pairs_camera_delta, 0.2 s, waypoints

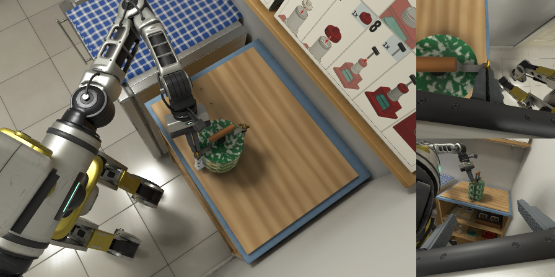R -359 398 650, 72 -60 35, 68 48 -56, 110. L -38 23 902, 18 73 66, -94 32 -10, 3. Base. Camera 1055, 0 -32 -95

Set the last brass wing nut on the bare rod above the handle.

R: position x=+0 y=+0 z=+0 | L: position x=+0 y=-2 z=+3 rotation rx=+0.4 ry=-0.4 rz=+0.2 grip=-3 | base forward=+0 left=+0 turn_left=+0.0
